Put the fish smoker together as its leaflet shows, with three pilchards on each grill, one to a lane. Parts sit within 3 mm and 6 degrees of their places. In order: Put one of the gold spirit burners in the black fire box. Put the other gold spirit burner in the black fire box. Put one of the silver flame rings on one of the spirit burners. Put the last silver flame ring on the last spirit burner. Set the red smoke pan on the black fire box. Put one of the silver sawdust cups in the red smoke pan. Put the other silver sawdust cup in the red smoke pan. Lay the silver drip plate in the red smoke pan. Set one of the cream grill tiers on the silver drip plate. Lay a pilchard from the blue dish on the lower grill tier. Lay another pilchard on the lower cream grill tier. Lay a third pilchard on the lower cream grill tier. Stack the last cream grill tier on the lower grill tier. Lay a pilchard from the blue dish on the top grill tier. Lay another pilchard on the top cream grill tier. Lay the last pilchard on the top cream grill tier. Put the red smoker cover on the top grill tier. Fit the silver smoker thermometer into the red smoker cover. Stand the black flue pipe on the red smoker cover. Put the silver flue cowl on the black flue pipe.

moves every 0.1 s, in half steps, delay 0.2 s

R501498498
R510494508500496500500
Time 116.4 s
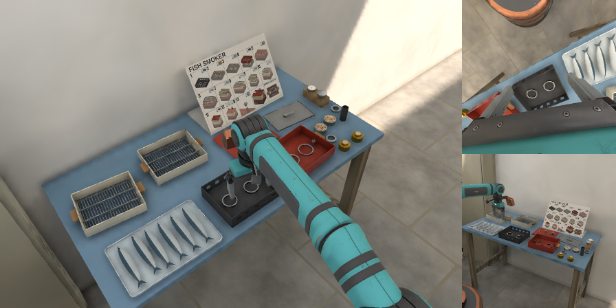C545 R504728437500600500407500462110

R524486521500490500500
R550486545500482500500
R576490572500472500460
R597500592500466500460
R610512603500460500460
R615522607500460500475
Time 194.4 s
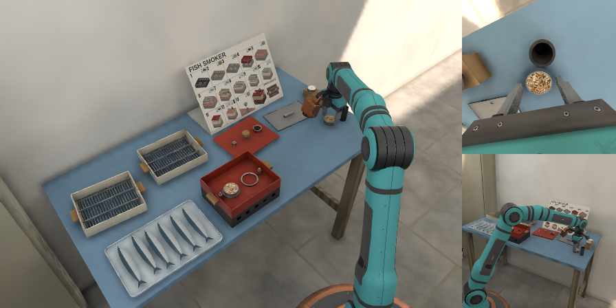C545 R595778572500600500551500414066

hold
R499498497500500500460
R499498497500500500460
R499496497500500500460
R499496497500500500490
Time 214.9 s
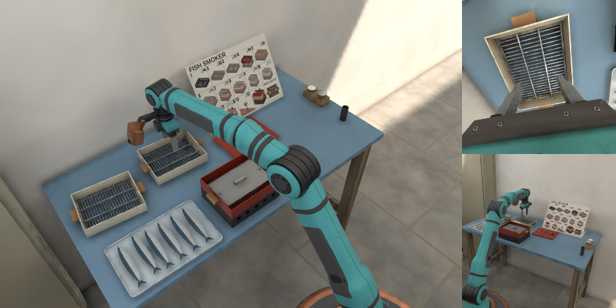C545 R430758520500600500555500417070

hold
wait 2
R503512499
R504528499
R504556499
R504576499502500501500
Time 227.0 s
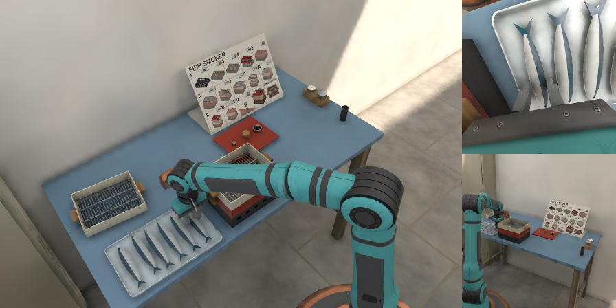C545 R455779445501600500420501440030

R503420499500510500500
R503396499500520500500
R506386502500532500500
R507386505500542500500
R513390511500548500500
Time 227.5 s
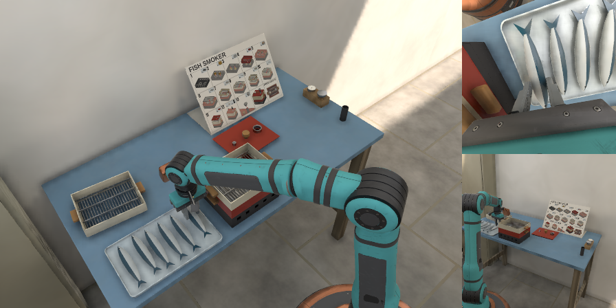C545 R455768445501600500417501445030

R519392517500550500500
R527396527500552500500
R533402533500552500500
R541408540500552500500
R545414548502552501500
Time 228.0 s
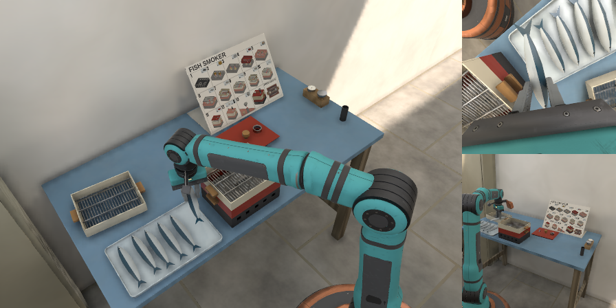C545 R458748448501600500404501473030

R553422555502552501500
R557430561500552500500
R561440566500552500500
R566450570500552500500
R569462574500554500500
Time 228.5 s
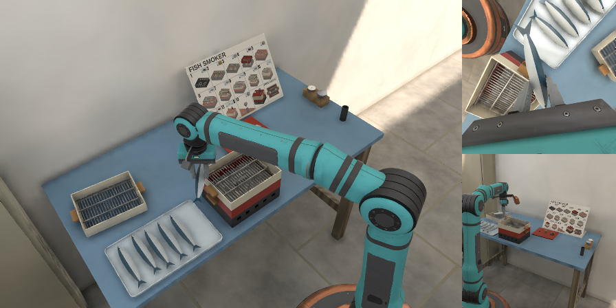C545 R466733458500600500400500507030

R571470574500554500500
R572484577500552500500
R572496577501552498500
R570514576501552498500
R568528571501552498500
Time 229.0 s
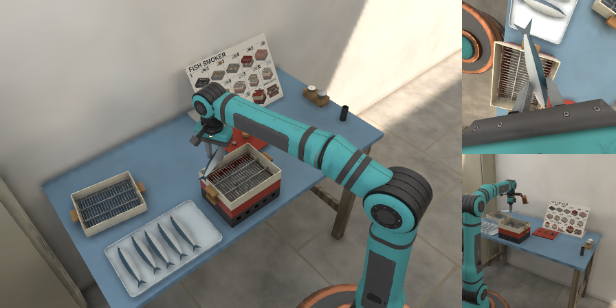C545 R479727472500600500409500540030

R561546562500552500500
R549558552502548501500
R538564537502544501500
R525562524502536501500
R515548512500528500500
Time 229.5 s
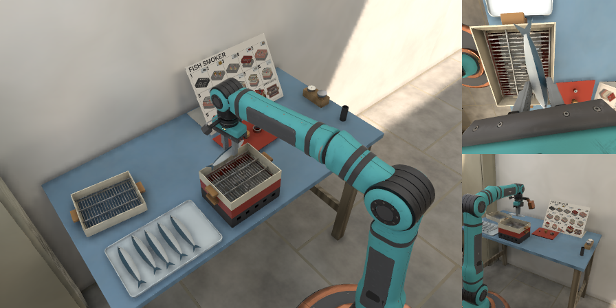C545 R490734484500600500427500568030

R507532505500518500500
R504516501
hold
hold
hold
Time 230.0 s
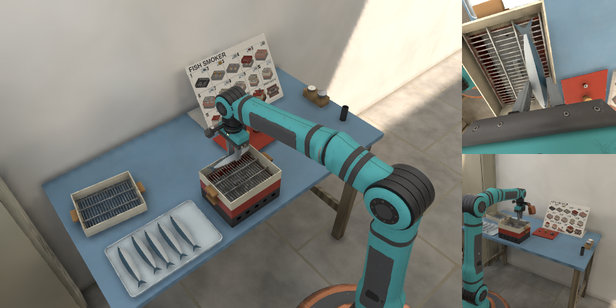C545 R492742486500600500438500579030

R503512499
R503528499
R501548498
R501558498
R501554498
R503540499
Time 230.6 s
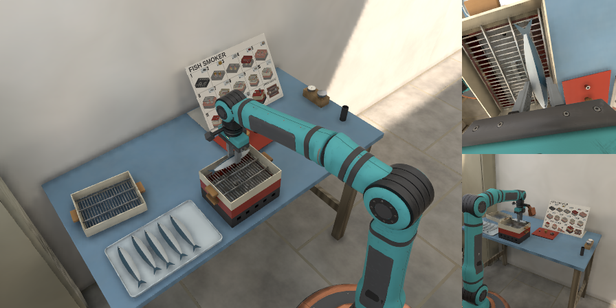C545 R492746486500600500438500579030

R503522499
hold
hold
hold
hold
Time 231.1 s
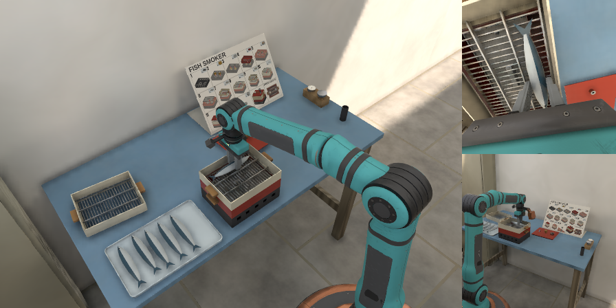C545 R492754486500600500438500579030

R503498499500498500505
hold
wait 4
R502474501
R501450498
R501414498500496500500
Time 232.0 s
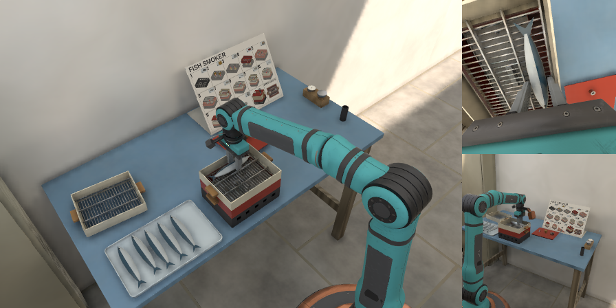C545 R492754486500600500438500578035

R496390492500488500500
R487386483500474500500
R474398467500462500503
R459424449500454500500
R445448434500450500500
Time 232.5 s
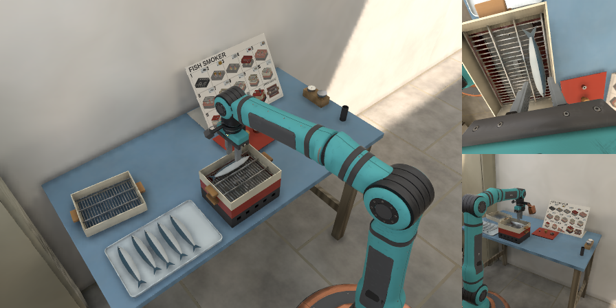C545 R491740486500600500434500575035

R436474424500448500500
R432492416500446500500
R430510416499446502500
R430520416499446502500
R432530418499446502500
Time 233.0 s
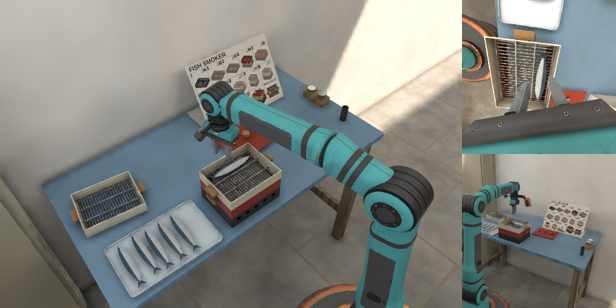C545 R481730475501600500414501551038

R433536421499446502500
R435542421499446502500
R436546424499448502500
R438552425499448502500
R439558427500448500500
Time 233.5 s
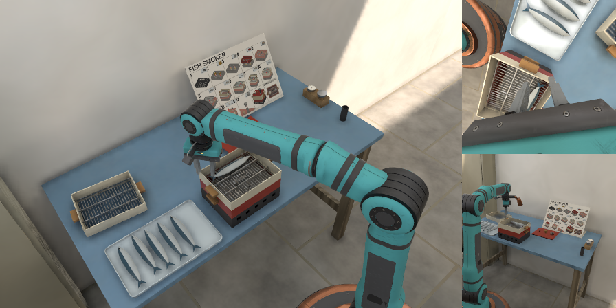C545 R468736460500600500402500518038

R442564430500448500500
R445566434499446502500
R450572438499446502500
R453578443499446502500
R457582448499448502500
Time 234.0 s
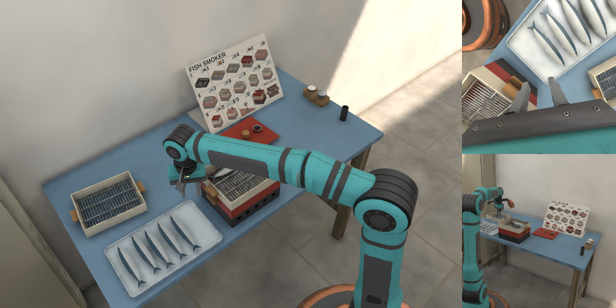C545 R456747446501600500401501484038

R465586456500450500500
R474580467499456502500
R485570478500462500500
R492552487499474502500
R496534492499482502500
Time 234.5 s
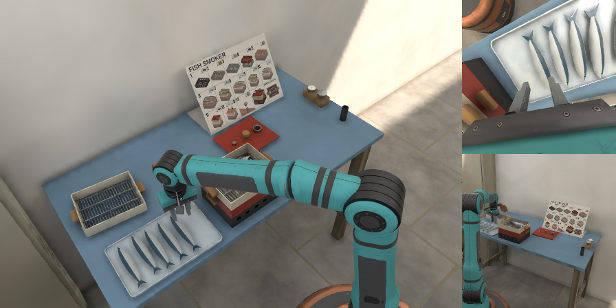C545 R448763437500600500413500452038

hold
R501506498
hold
hold
hold
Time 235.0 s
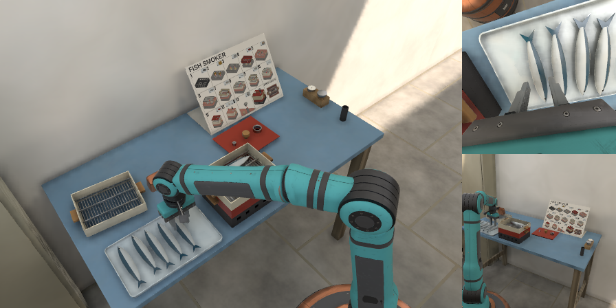C545 R446770436500600500419500441038

R503506499
R503518499501500498500
R504534499
R503542499
R503540499
R503528499
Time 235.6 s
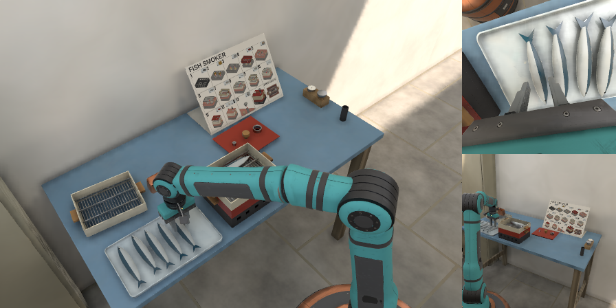C545 R446773436500600500420500441038

R503516499
hold
hold
R502498501500500500497
R502498501500500500496
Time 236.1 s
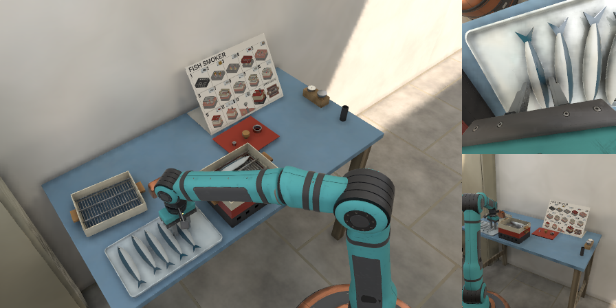C545 R446779436500600500420500441038

R502496501500500500497
hold
R503496499502500501497
hold
hold
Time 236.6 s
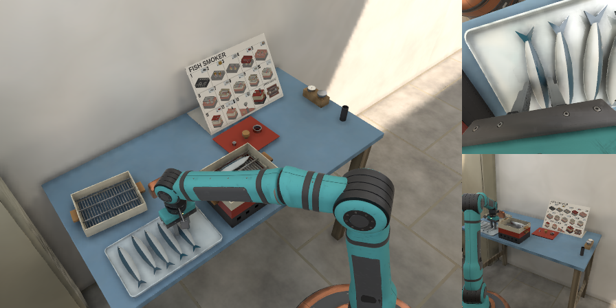C545 R446779436501600500419500441031

hold
hold
R503476499
R503454499499502502500
R503422499499510502500
R504400501499522502500
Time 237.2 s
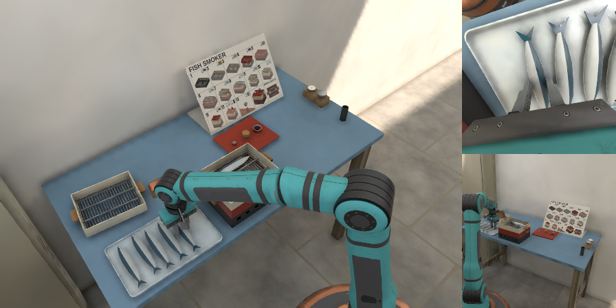C545 R447779436500600501420501441030

R506386502500534500500
R511384506500544500500
R519388511500548500500
R529394519500550500500
R539402527500552500500
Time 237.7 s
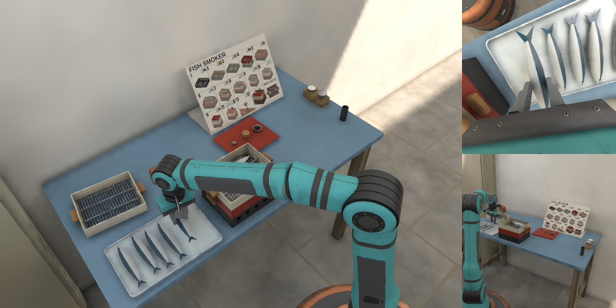C545 R447762436500600500412500453030

R549406535500552500500
R559416542500552500500
R566424547500552500500
R573434552500552500500
R578442555500552500500
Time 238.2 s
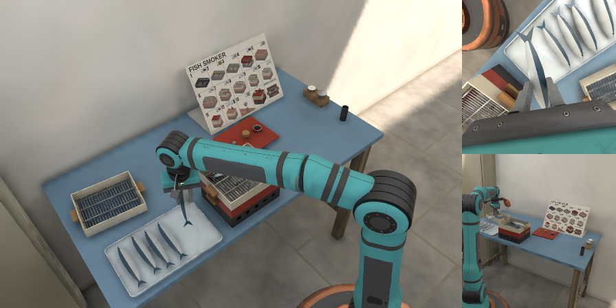C545 R454744441500600500401500484030

R583454559500552500500
R585462560501552498500
R587470561501552498500
R588478563501552498500
R590486564500550500500
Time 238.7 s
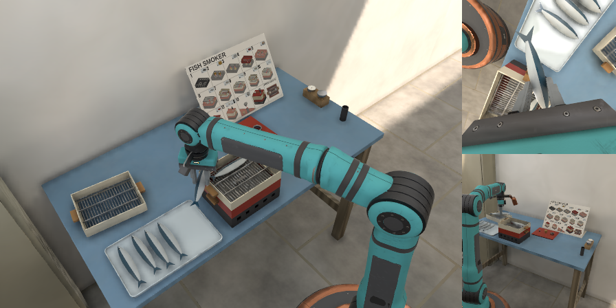C545 R468734452499600500402499518030

R590494564500550500500
R590504564500550500500
R586516563501552498500
R583528559501552498500
R575538552503548499500
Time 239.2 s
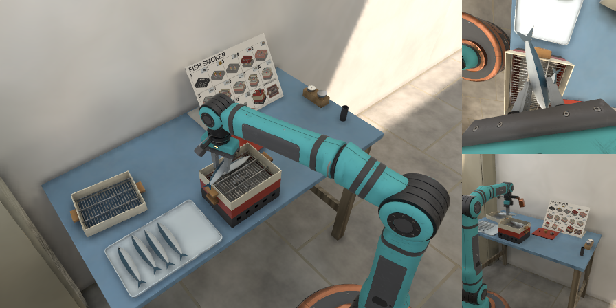C545 R484731463500600500413500550030

R560546541502544501500
R543548528502536501500
R527540518500526500500
R516528510500516500500
hold
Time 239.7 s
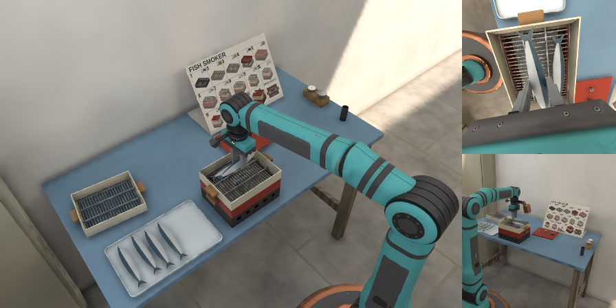C545 R496738472500600500431500572030

R504506501500504500500
hold
hold
hold
hold
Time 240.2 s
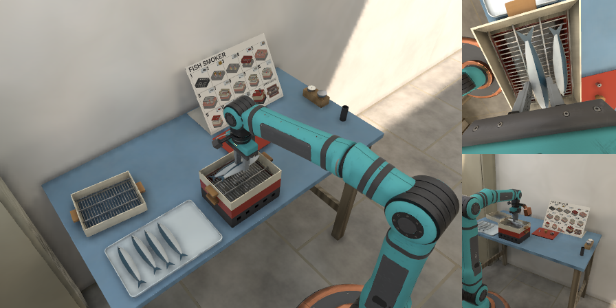C545 R499743474500600500438500579030

R503512499
R503528499501500498500
R503548499
R501560498
R503554499
R503540499
hold
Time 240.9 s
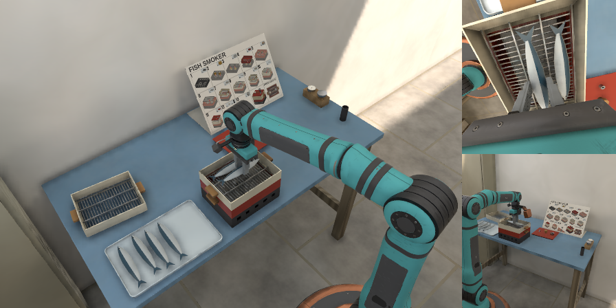C545 R499748474501600500438500579030

R503508499
hold
hold
hold
R501498498500500500505
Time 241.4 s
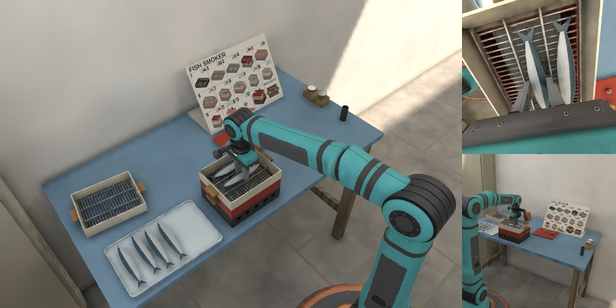C545 R499754474501600500438500579030

hold
hold
hold
R503476499502498501500
R499454496502492501500
R490426488499480502500
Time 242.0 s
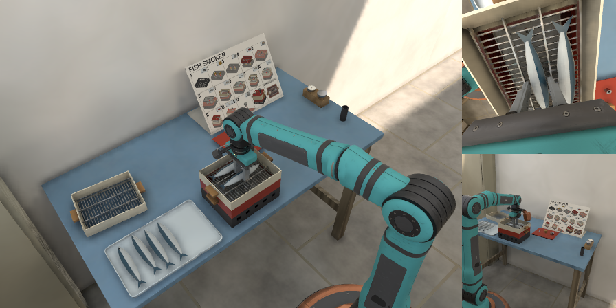C545 R498754474501600500438500579035

R474412478499466502503
R452418462500456500500
R433432449500450500500
R419454435500448500500
R412472430500446500500
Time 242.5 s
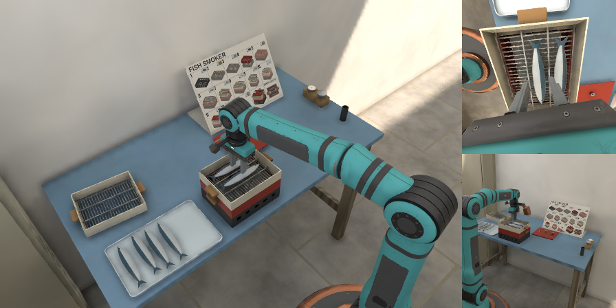C545 R494741471500600501426500567038

R409488427497446501500
R407498427497446501500
R407510427497446501500
R407518427499446502500
R407526427499444502500
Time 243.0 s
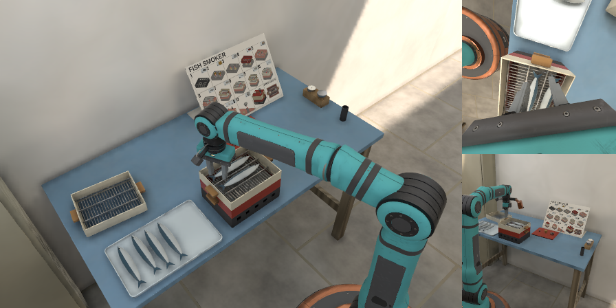C545 R477737459501600500407500538038

R409530427499446502500
R410538430499446502500
R412544430499446502500
R416550432499446502500
R419556435499446502500
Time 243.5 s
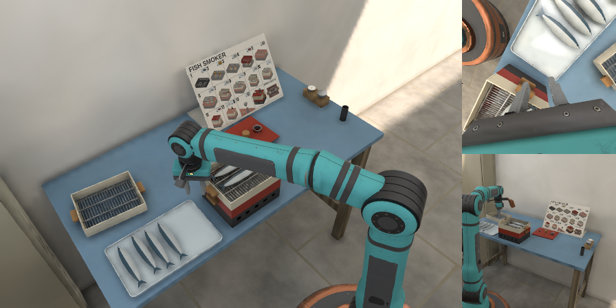C545 R460743445500600500400500503038

R422562438499446502500
R425570441499446502500
R434576447499446502500
R445582453499448502500
R458580464499454502500
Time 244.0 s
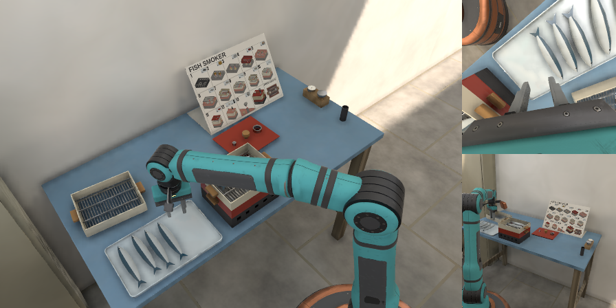C545 R444754434500600500405500468038

R473572475500460500500
R484556486500472500500
R493538491500480500500
hold
hold
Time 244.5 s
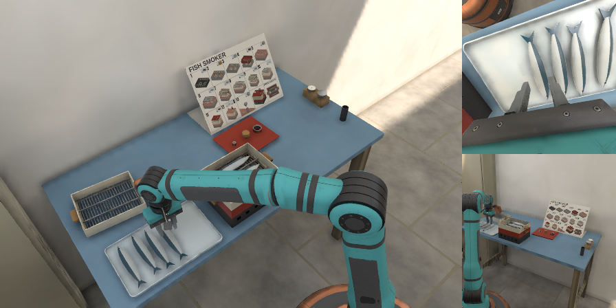C545 R437769428500600500418500443038

hold
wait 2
R502508501
R502518501
R502534501
R503542499
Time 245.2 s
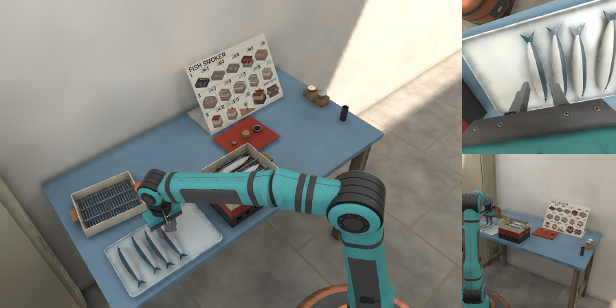C545 R436771428500600500420500440038

R503538499
R503528499
hold
R503506499
hold
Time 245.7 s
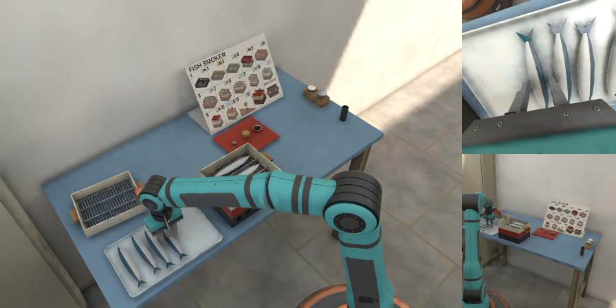C545 R436777428500600500420500441038

R503498499499500502497
R503498499499500502496
R503496499499500502497
R502496501500500500500
R502496501500500500497
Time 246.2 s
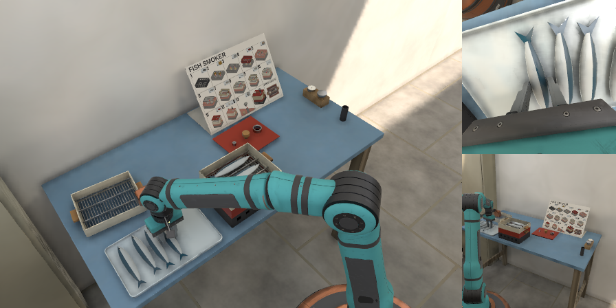C545 R436779428500600500420500441034

hold
hold
hold
R503474499500502500500
R503448499500506500500
R508414501500516500500
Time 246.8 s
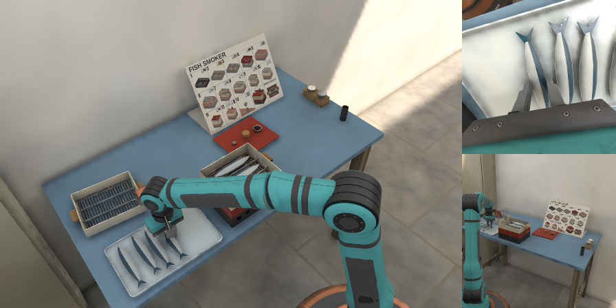C545 R436779428500600500420499441030

R515390505500530500500
R528378512500542500500
R542376519500550500500
R556380527500554500500
R569390533500554500500
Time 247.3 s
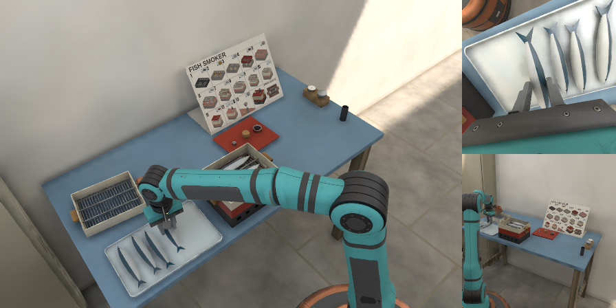C545 R438765429500600499413499451030

R581400540500556500500
R589410542501554498500
R598418548501556498500
R601426551501554498500
R606436553501556498500
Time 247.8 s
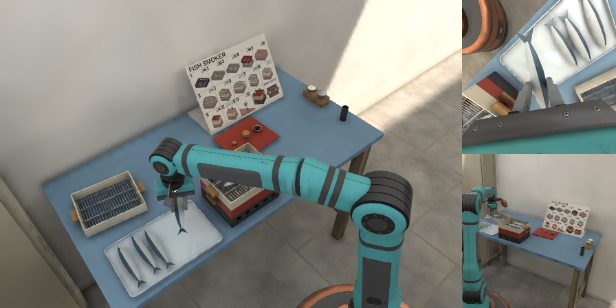C545 R450745435499600499401499484030

R610444554501554498500
R614452556500556500500
R616460556500554500500
R620470558500556500500
R620480558501554498500
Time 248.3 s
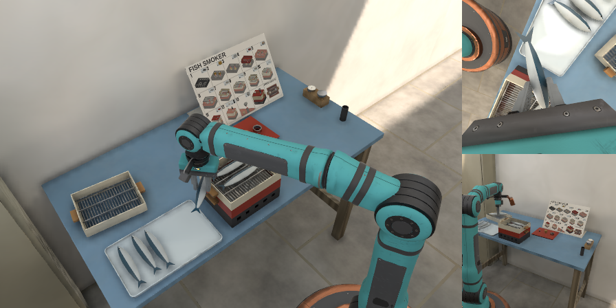C545 R467734444500600500401500516030

R619494560501556498500
R620506558501554498500
R612524555501554498500
R603542550501552498500
R581556540503548499500
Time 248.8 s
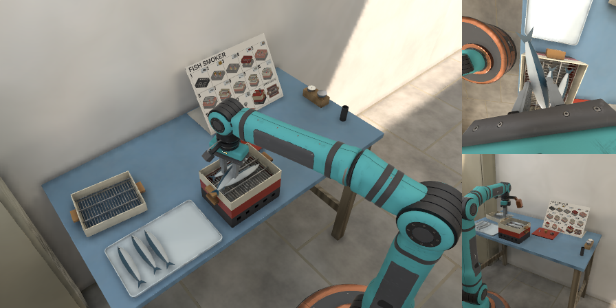C545 R491730456499600499415500553030

R558564529503540499500
R535554515503530499500
R519540507501520498500
R508522503
hold
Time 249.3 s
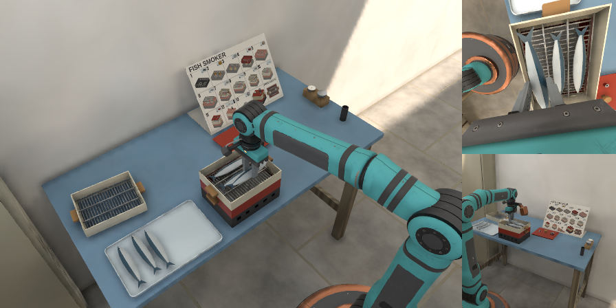C545 R505738463500600500434500575030

R503502499500502500500
R503500499
hold
hold
R501512498
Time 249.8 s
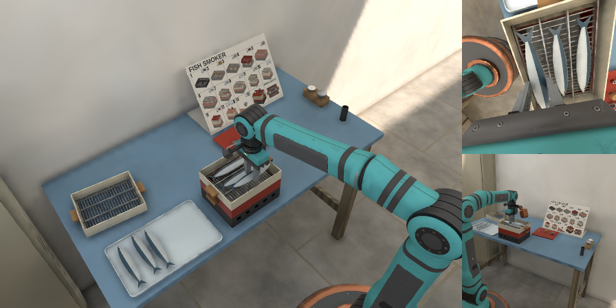C545 R507743464500600500439500579030

R499528497
R499548497
R499558497
R501554498
R503540499
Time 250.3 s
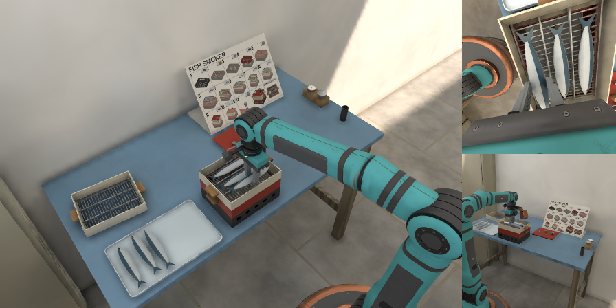C545 R507746464500600500439500579030

R503522499
hold
hold
hold
hold
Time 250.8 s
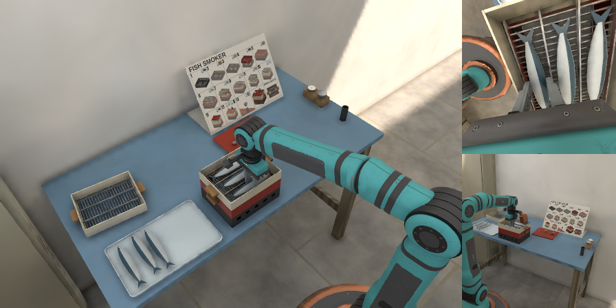C545 R507754463500600500439500579030

R501498498499500502505
hold
hold
hold
hold
hold
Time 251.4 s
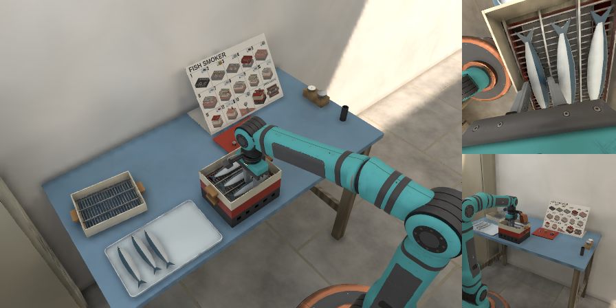C545 R506754463500600499439500579035

R503476499
R503450499
R500410500
R492384499
R467384499
R433402497500502500535
R396438499500504500500
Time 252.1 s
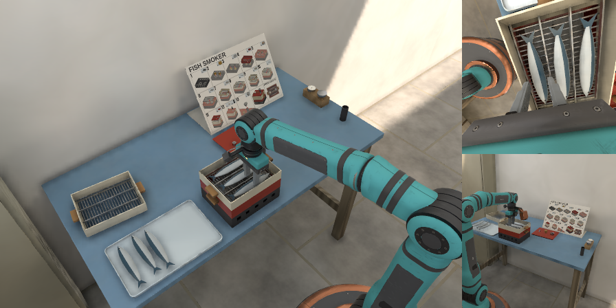C545 R506744464499600500439500579035

R369466498
R354490499500504500500
R348502497500504500500
R346510498500504500500
R346516496500504500500
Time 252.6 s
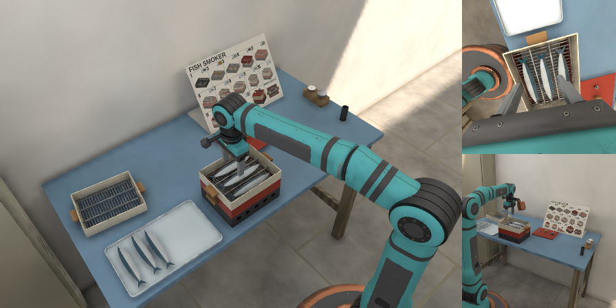C545 R491732464500600500440500580070

R346518498499504502500
R348520497499504502500
R348522499499506502500
R348524497
R349526499501506503500
